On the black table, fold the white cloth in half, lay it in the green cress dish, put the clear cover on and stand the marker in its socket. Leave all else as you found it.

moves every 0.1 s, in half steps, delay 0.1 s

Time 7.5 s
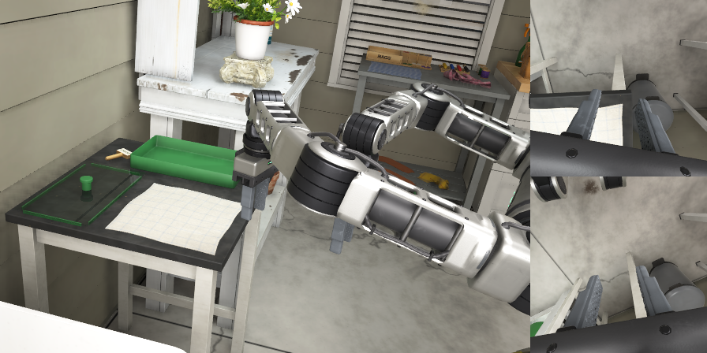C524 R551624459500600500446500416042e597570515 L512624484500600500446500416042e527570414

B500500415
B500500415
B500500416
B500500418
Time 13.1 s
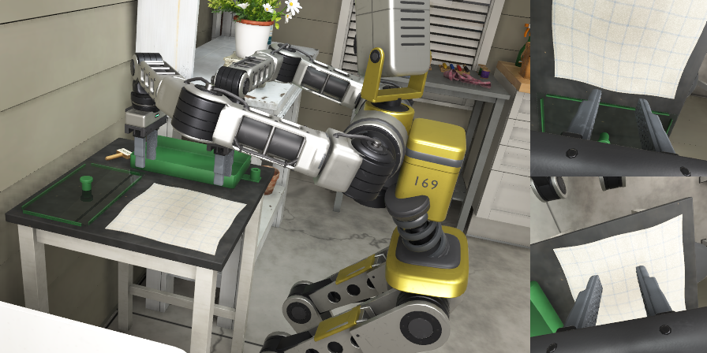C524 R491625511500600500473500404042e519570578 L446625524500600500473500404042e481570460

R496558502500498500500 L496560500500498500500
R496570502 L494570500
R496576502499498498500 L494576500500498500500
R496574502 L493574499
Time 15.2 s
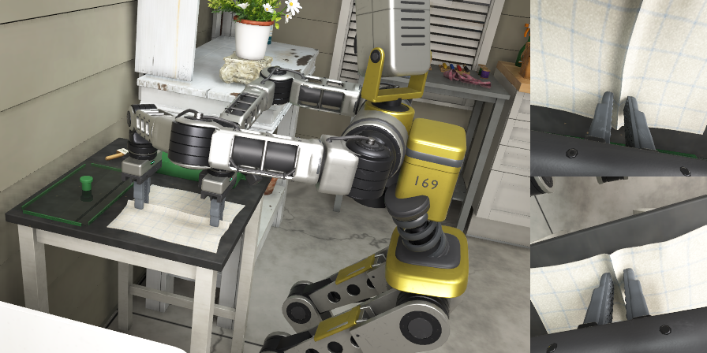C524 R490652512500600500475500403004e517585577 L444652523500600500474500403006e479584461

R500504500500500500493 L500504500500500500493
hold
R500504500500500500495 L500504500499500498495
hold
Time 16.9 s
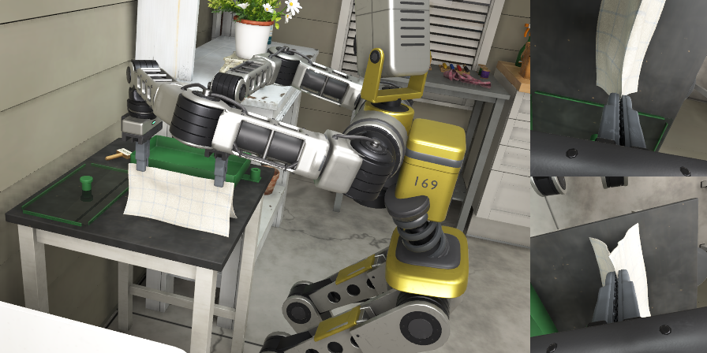C524 R490624510500600500482500402002e518571577 L445624519500600500482500402002e481570456

R504468483500472500500 L507470439500472500500
R503472481500470500500 L509472433500470500500
R505476481500470500500 L508476432499470498500
R505476481500470500500 L507476430499470498500
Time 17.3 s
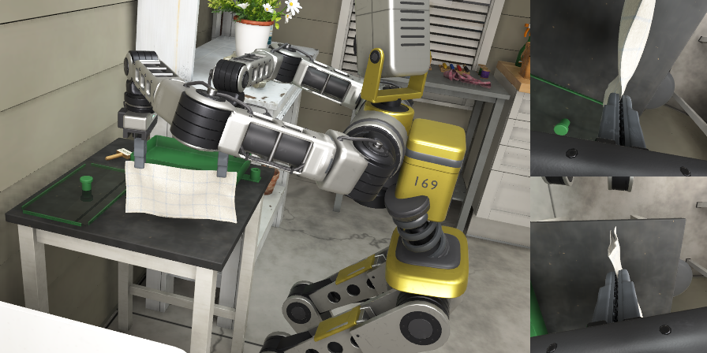C524 R491618506500600500503500400002e518569573 L446618505500600500503500400002e484567443

R505476481500468500500 L507476430500468500500
R504476479500468500500 L508474432500468500500
R504478483500472500500 L507478439499472498500
R505480485500476500500 L504482448499476498500
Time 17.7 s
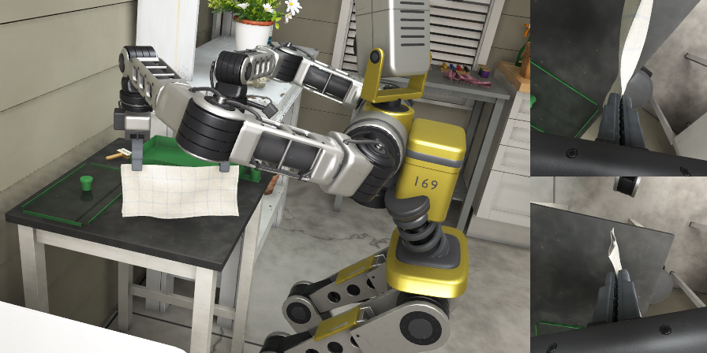C524 R492613502500600500526500403002e518567569 L448613491500600501525501403002e488566431

R502486490500484500500 L503488462498484501500
R501492493500490500500 L503492475498490501500e512492482
R500496496500494500500 L502496488500494500500
hold
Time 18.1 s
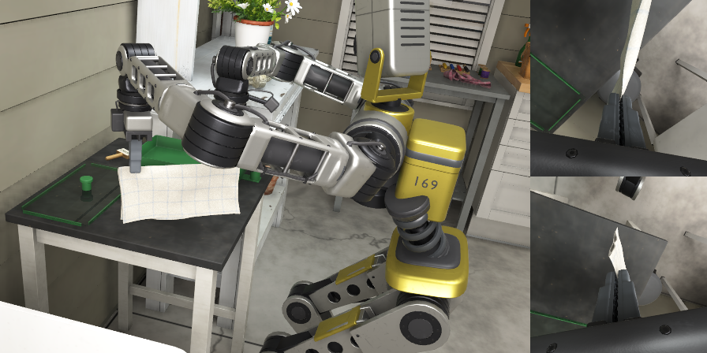C524 R492611501500600500534500406002e519567567 L449611485500600500534500406002e491565427

hold
hold
hold
hold
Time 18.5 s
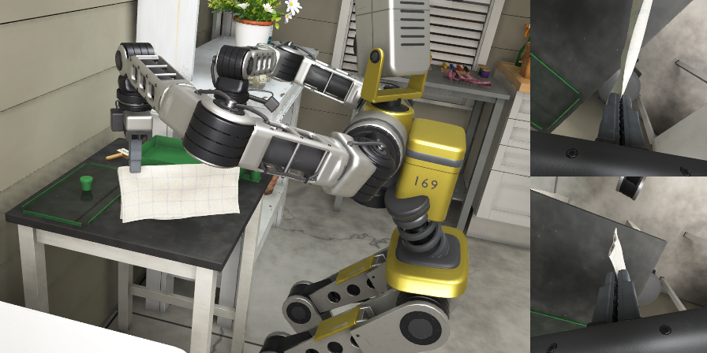C524 R492611501500600500534500406002e519567567 L449611485500600500534500406002e491565427

hold
hold
hold
hold
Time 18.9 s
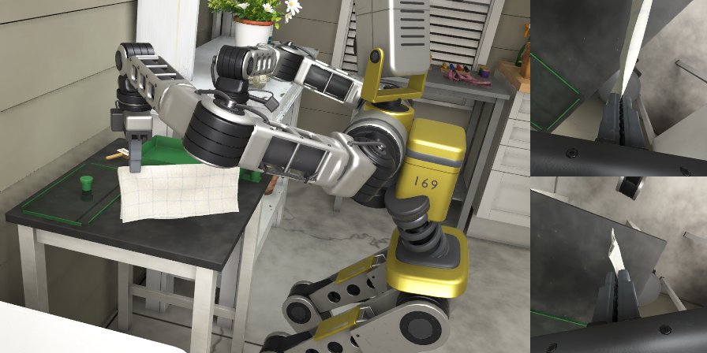C524 R492611501500600500534500406002e519567567 L449611485500600500534500406002e491565427

hold
hold
hold
hold
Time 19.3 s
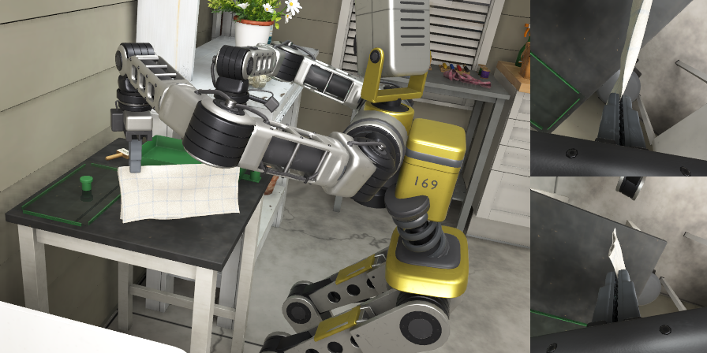C524 R492611501500600500534500406002e519567567 L449611485500600500534500406002e491565427

hold
B500500498
B502500491
B506500478
R499500503 L499500503 B510500463
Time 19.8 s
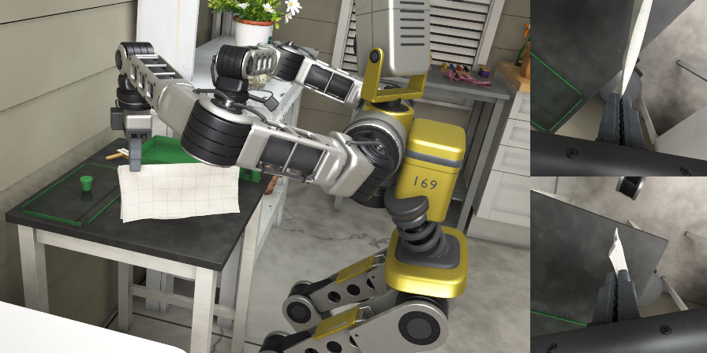C524 R491611504500600500532500405002e519567569 L447611489500600500531501405002e487565430

B513499450
L499500503 B516499440
L499500503 B518499432
B519499427
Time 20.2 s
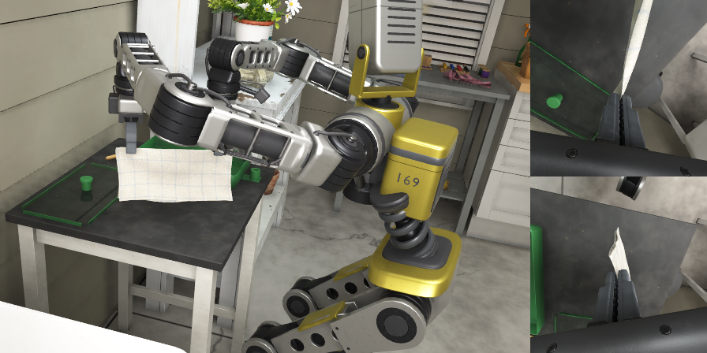C524 R485611525500600500512500401002e525567582 L439611520500600500512500401002e469565450

R501500502 L501500502 B519499424
B519498424
R500500500500502500500 B519498428
B518499434
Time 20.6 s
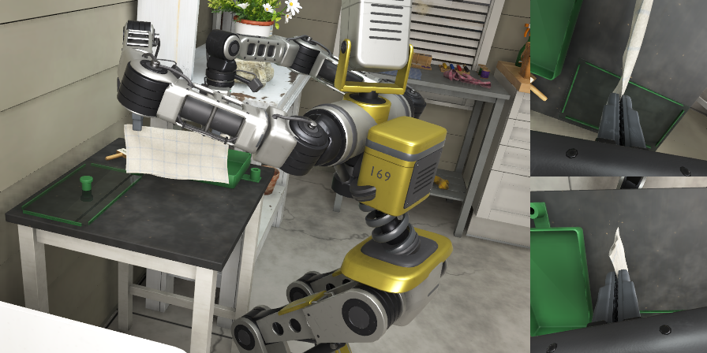C524 R484611548500600500493500400002e535567597 L438611551500600500493500400002e452565481

B515500443
L499500498 B512500454
B508499466
L499500498 B505499480
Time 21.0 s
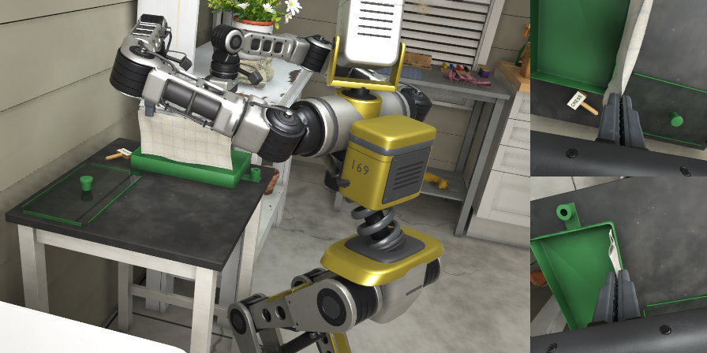C524 R485611563500600500478500402002e543567605 L440611574500600500479500402002e444565502

R501500497
L498500496
R499500498
hold
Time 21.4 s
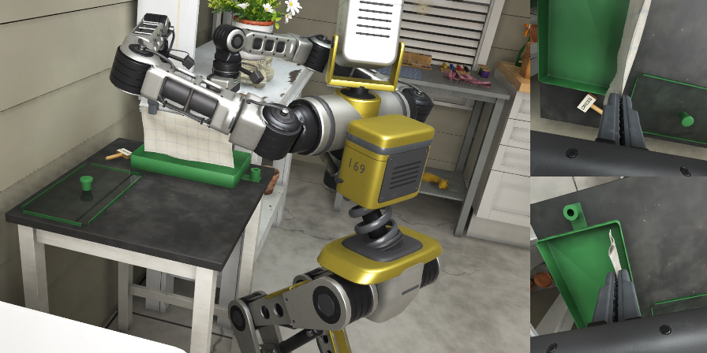C524 R486611564500600500477500403002e544567606 L440611575500600500478500403002e444565503

hold
hold
hold
hold
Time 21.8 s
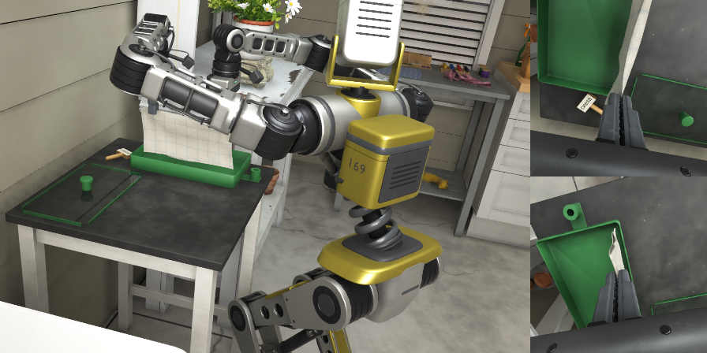C524 R486611565500600500477500403002e544567606 L440611575500600500477500403002e444565503

hold
hold
hold
hold
